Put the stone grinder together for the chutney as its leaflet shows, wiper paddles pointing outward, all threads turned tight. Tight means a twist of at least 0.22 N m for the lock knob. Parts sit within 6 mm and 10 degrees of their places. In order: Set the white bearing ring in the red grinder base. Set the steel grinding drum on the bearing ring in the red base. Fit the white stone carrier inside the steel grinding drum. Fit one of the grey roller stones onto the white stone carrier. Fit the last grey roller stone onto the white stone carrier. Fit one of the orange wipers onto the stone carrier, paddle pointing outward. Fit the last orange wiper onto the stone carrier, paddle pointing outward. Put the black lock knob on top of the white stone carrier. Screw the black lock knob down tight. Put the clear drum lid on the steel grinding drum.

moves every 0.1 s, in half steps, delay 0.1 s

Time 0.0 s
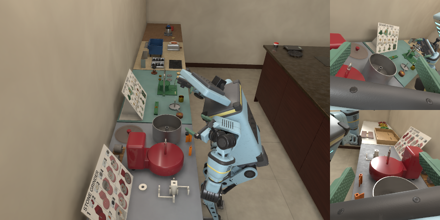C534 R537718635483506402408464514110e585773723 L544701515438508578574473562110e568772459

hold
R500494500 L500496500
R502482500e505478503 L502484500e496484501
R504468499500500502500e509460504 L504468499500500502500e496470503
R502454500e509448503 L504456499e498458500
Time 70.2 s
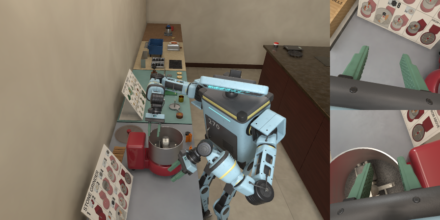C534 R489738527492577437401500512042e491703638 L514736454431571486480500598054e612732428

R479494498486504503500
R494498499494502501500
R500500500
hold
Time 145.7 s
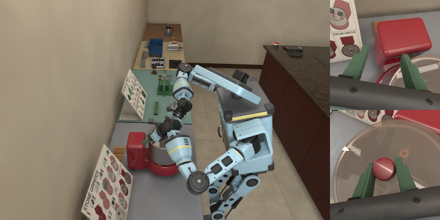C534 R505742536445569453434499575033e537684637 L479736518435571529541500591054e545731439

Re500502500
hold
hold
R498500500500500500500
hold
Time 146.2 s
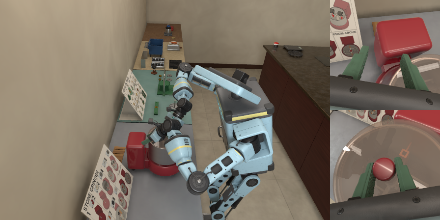C534 R505742536445569453434500575033e537684637 L479736517435571529541500591054e545732439

hold
hold
R500500500500500500521
hold
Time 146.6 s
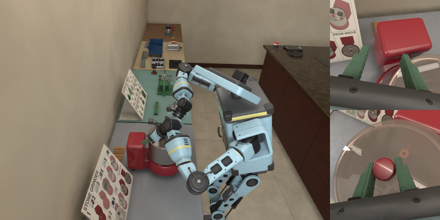C534 R505742536445569453434499575033e537684637 L479736518435571529541500591054e545731439

hold
hold
hold
R510492508499502496500
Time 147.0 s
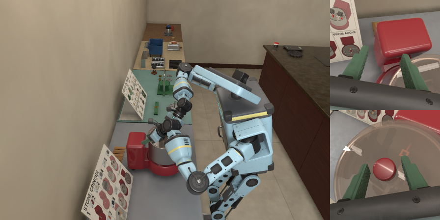C534 R505742536445569452434499575053e537684637 L479736518435571529541500591054e545731439

R522478518499502494500
R529456527
R536440532e533456537
R539434534e539450536
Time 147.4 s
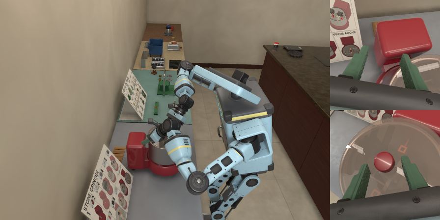C534 R509737540447570453435501576054e540681642 L479736518435571529541500591054e545731439

R538434532e539458538
R531446527e534468532
R522460520
R510478510
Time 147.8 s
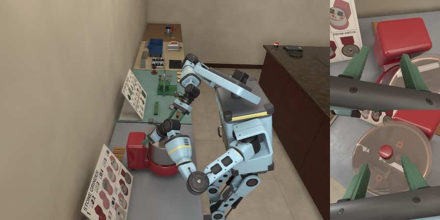C534 R517723547447570453435502576054e548671650 L479736518435571529541500591054e545731439

hold
R500500500
hold
hold
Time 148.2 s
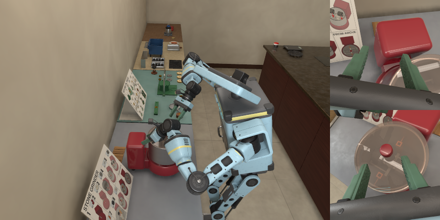C534 R519720548447570453435502576054e550670651 L479736517435571529541500591054e545731439

hold
R492516491
R483532485
R476548478
R471554475e469530473
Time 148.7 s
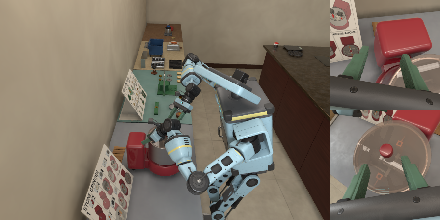C534 R517724547447570453435502576054e548672649 L479736518435571529541500591054e545731439

R473552474e471528475
R474542478e477524474
R478536482
R483524485
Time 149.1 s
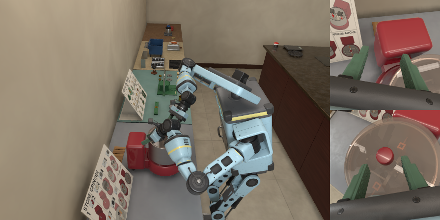C534 R511735541447570453435501576054e542678643 L479736518435571529541500591054e545731439

R490514492
hold
hold
hold
R493508493
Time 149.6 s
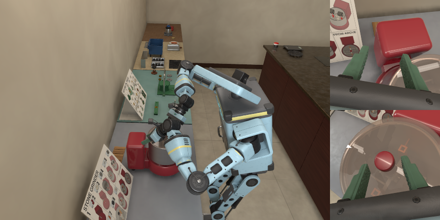C534 R509738539447570453435501576054e540681641 L479736518435571529541500591054e545731439

R486516488
R483518487502498500500
R486514488
R493508493
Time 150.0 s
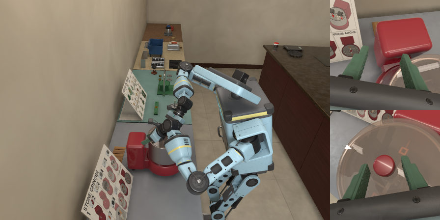C534 R506741537447571453434501575054e538683638 L479736518435571529541500591054e545731439

hold
hold
R500500500500500502461
hold
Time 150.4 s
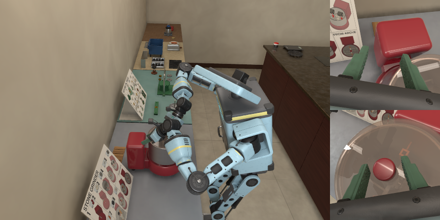C534 R505742536447571453434501575054e537683637 L479736518435571529541500591054e545731439

hold
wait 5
R500498500
R502498498
R504498497
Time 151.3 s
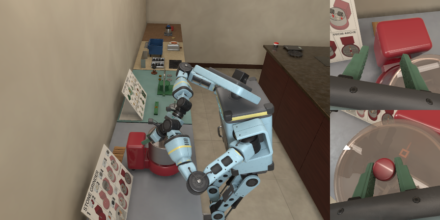C534 R505742536447570453434500575032e537684637 L479736518435571529541500591054e545731439

hold
R502500500500500498500
R502502500497500496500
R500504500495500497500
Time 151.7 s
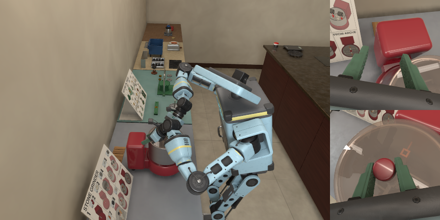C534 R506742536447571453434501575032e537683637 L479736518435571529541500591054e545731439

R500506502497500496500
R500506502497500496500
R500504500497500496500
hold
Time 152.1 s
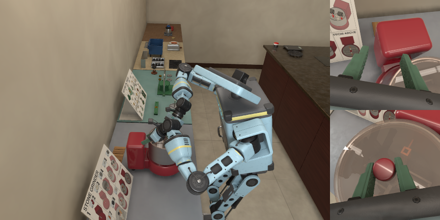C534 R506743536449571451434505575032e537685638 L479736518435571529541500591054e545731439

hold
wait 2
R500502500500500500521
hold
hold
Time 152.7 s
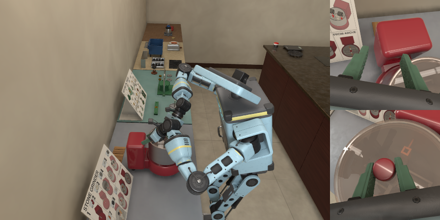C534 R506744536449571451434505575038e537685638 L479736518435571529541500591054e545731439

hold
R505490507e505488507 L506494497
R515472516e513476518 L519480492
R525452524e523466528 L530466488
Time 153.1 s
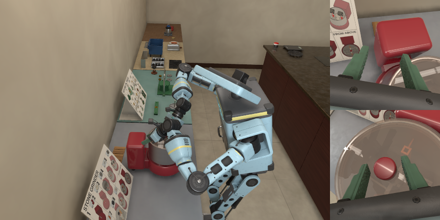C534 R506743537449571451434505575053e538685639 L480736517435571529541500591054e545731439

R534438530e531460537 L534462486
R537434534e538454540 L532468486
R535434534e540458540 L528474487
R530440529e536466532 L519478492
